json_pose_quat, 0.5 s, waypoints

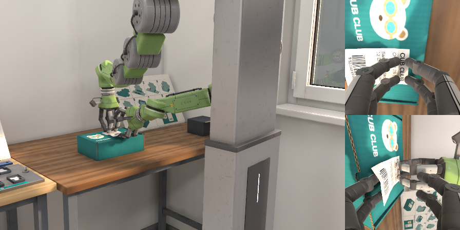R 504 -51 927, 90 -12 -41, 41 -5 91, 61, tips 18 -44 144, 18 33 147, -18 33 146, -18 -42 144. L 586 -59 890, -6 -1 -100, 99 -13 -6, 6, tips 18 11 146, 18 -11 147, -18 -11 146, -18 12 147. Base. Camera -735 1075 1324, 63 -75 -21, -76 -65 2
{"right": {"position": [0.504, -0.051, 0.927], "rotation": [0.409, 0.633, 0.553, 0.355], "gripper": 0.061, "thumb": [0.018, -0.044, 0.144], "index": [0.018, 0.033, 0.147], "middle": [-0.018, 0.033, 0.146], "ring": [-0.018, -0.042, 0.144]}, "left": {"position": [0.586, -0.059, 0.890], "rotation": [0.016, -0.750, -0.661, 0.028], "gripper": 0.006, "thumb": [0.018, 0.011, 0.146], "index": [0.018, -0.011, 0.147], "middle": [-0.018, -0.011, 0.146], "ring": [-0.018, 0.012, 0.147]}, "base": [0.000, 0.000, 0.000]}

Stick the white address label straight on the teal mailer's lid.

{"right": {"position": [0.491, -0.052, 0.926], "rotation": [0.406, 0.635, 0.555, 0.353], "gripper": 0.016, "thumb": [0.018, -0.022, 0.144], "index": [0.018, 0.010, 0.143], "middle": [-0.018, 0.009, 0.143], "ring": [-0.018, -0.017, 0.144]}, "left": {"position": [0.583, -0.058, 0.883], "rotation": [0.018, -0.750, -0.660, 0.033], "gripper": 0.018, "thumb": [0.018, 0.023, 0.150], "index": [0.018, -0.012, 0.147], "middle": [-0.018, -0.012, 0.146], "ring": [-0.018, 0.016, 0.148]}}
